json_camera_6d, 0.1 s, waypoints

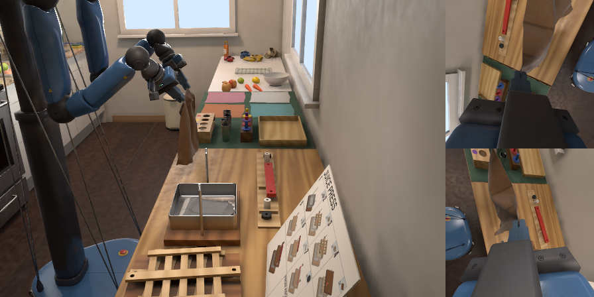R -149 -180 1391, 51 44 74, 84 -42 -33, 2. L -147 -251 1605, 53 84 10, -84 51 18, 2. Base. Camera 709, -3 -92 -40
{"right": {"position": [-0.149, -0.180, 1.391], "rotation": [-0.164, -0.790, 0.591, 0.843, -0.423, -0.332], "gripper": 0.002}, "left": {"position": [-0.147, -0.251, 1.605], "rotation": [-0.095, 0.181, -0.979, -0.840, 0.513, 0.176], "gripper": 0.002}, "base": [0.000, 0.000, 0.000]}

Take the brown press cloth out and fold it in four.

{"right": {"position": [-0.153, -0.170, 1.394], "rotation": [-0.136, -0.781, 0.610, 0.834, -0.422, -0.354], "gripper": 0.000}, "left": {"position": [-0.147, -0.259, 1.609], "rotation": [-0.081, 0.250, -0.965, -0.823, 0.529, 0.206], "gripper": 0.000}, "base": [0.000, 0.000, 0.000]}
